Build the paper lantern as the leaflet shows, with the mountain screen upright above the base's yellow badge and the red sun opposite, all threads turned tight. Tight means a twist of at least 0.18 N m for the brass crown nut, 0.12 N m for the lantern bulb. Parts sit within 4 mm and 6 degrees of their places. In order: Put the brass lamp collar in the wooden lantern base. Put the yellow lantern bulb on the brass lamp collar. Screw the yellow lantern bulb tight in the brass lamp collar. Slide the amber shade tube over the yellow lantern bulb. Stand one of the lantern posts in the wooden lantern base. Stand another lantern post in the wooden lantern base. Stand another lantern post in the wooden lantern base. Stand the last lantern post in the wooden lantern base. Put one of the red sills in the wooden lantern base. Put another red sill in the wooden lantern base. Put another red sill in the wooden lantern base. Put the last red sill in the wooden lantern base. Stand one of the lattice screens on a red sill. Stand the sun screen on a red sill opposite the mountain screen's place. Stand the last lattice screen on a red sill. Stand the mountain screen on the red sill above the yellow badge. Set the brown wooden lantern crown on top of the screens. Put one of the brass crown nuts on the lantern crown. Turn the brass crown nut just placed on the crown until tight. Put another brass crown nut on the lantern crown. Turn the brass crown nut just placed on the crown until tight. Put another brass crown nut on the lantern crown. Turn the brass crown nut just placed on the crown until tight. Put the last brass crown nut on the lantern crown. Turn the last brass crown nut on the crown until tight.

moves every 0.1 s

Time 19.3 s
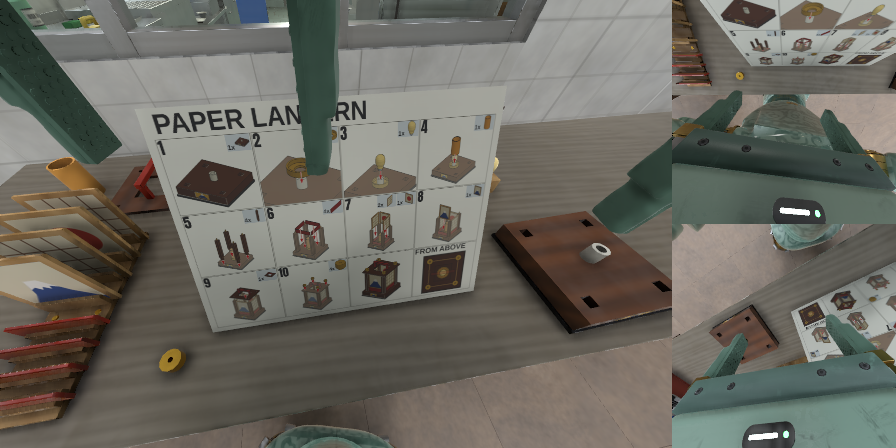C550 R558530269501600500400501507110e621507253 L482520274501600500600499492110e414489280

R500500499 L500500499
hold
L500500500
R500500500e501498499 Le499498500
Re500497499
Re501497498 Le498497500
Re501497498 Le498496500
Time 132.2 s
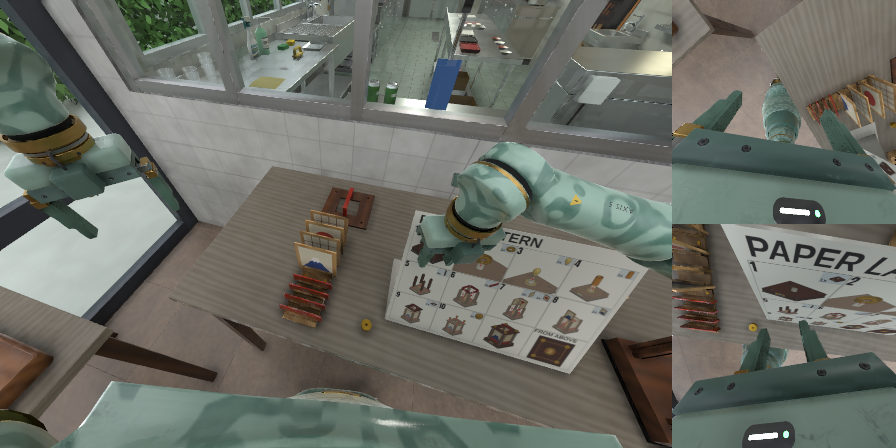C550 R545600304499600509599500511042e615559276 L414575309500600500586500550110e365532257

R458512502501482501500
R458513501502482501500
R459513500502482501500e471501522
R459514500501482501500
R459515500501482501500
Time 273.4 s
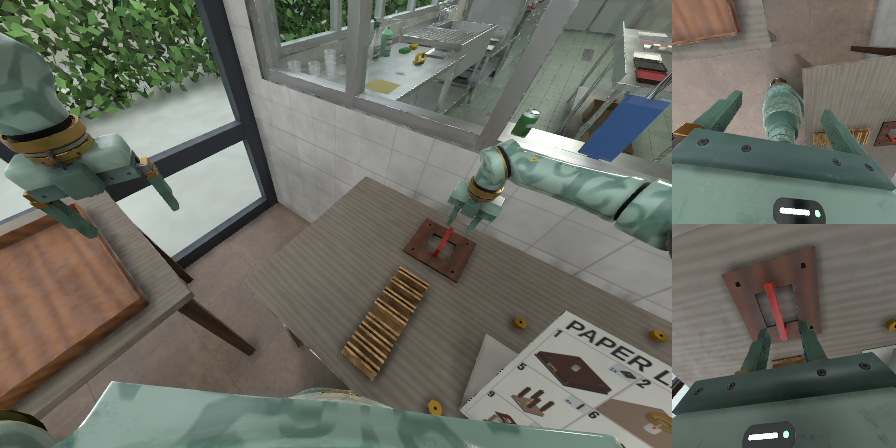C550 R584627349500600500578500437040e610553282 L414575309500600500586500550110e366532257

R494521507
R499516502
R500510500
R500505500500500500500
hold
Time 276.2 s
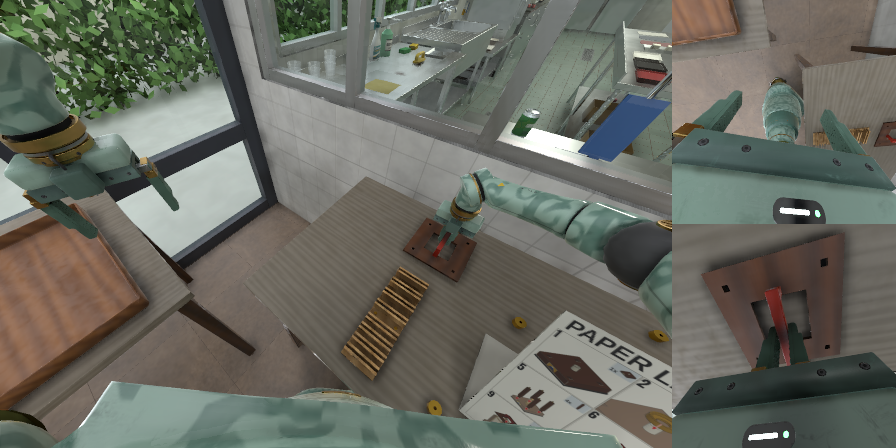C550 R582645350500600500578501438013e602564285 L414575309500600500586500550110e365532257

R506471495500501500500
R512465487500503500500
R519464478500506501500
R525466471500508501500
R528467467500508500500
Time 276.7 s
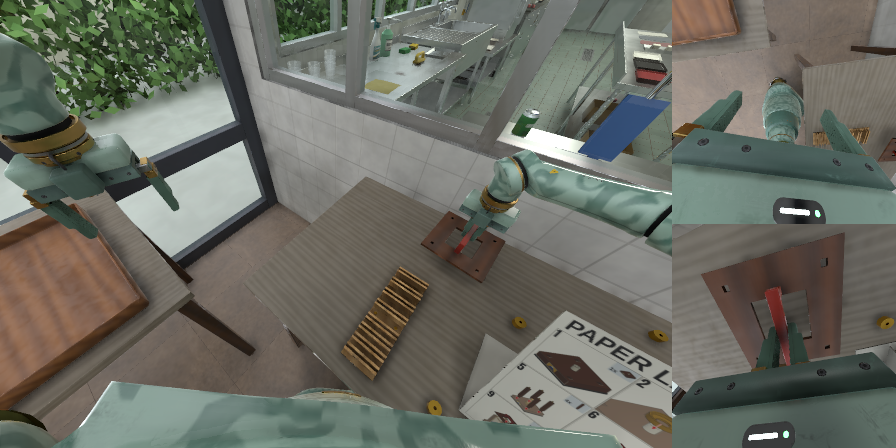C550 R590628342499600501573501432013e616553276 L414575309500600500586500550110e365532257

R529467466499509500500
R529467466499509501500
R528467465499509501500
R528467465499509500500
R528467465500509500500
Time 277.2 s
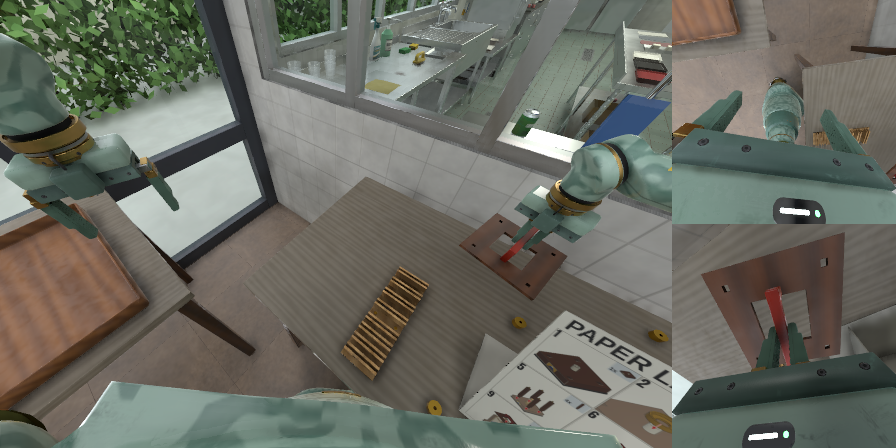C550 R608608321499600501559501420013e631544256 L414575309500600500586500550110e365532257

R527467464500509500500
R526467464499508500500
R526466464499508500500
R526467464499509500500
R525467463499509500500
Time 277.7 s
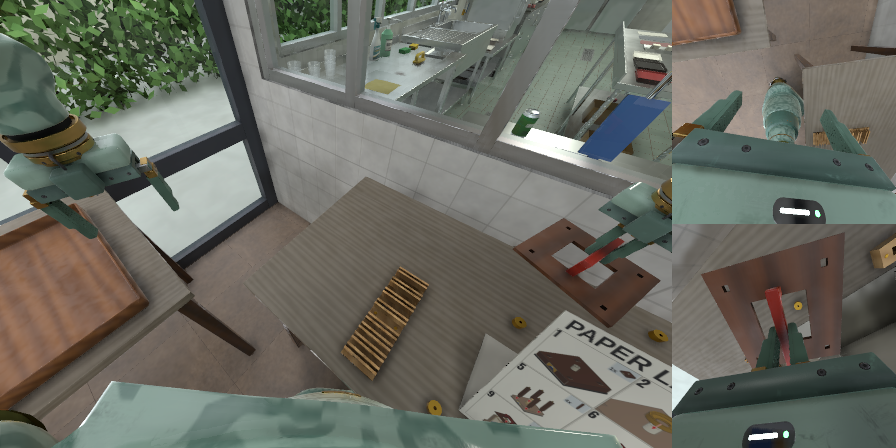C550 R622591302500600501546501411013e638540233 L414575309500600500586500550110e365532257

R525466463499509500500
R525467462500509501500
R525469462500509501500
R525473460499509500500
R526479457499510500500e496506466
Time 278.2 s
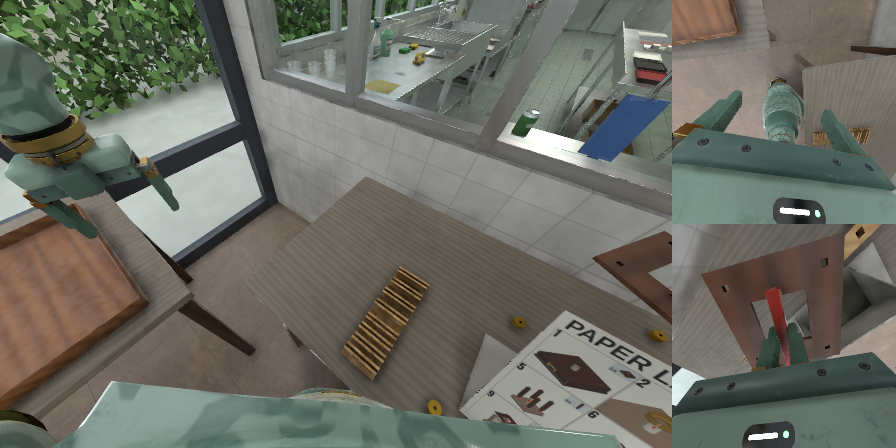C550 R634576284499600501532501405013e637540213 L414575309500600500586500550110e365532257

R527486453499511500500e492504462
R527492452499511500500e489496458 Le501498500
R527496451499511500500e486490458
R526498451500511499500e483494458
R525498451500511499500e482497462
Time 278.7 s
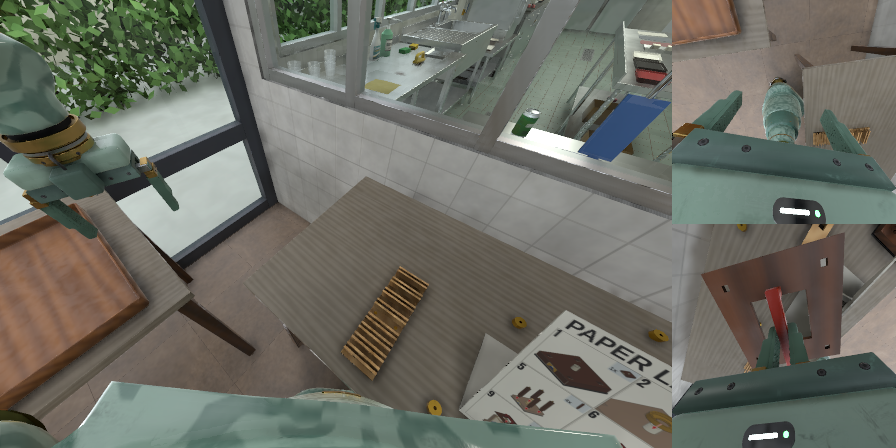C550 R650572255500600501510501400013e631539191 L414575309500600500586500550110e365532257

R524499450500511500500e482498467
R524500449499511500500e481498469
R523500449499511500500e481497472
R522499450499511500500e482496476
R521499450499511500500e483496479
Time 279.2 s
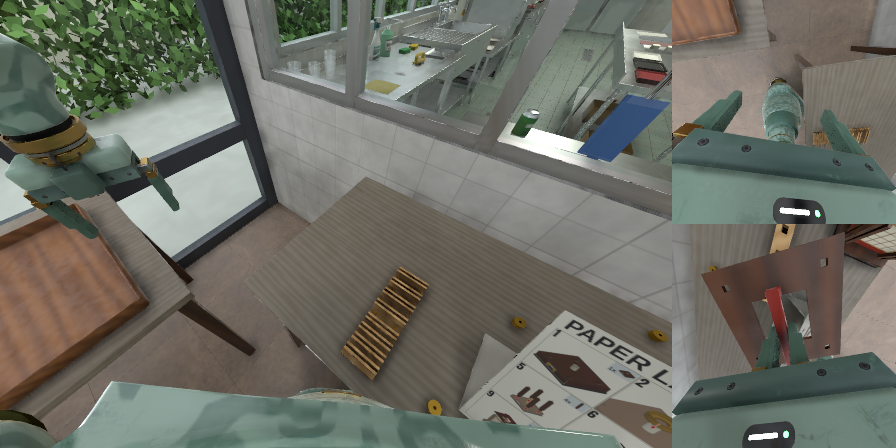C550 R663572228499600501489501401013e621538175 L414575309500600500586500550110e365532257

R520500449500511500500e483496481
R519500448500511500500e483496483
R518499449499510499500e485496486
R518499449499510499500e488495489
R518500448499511500500e492495493
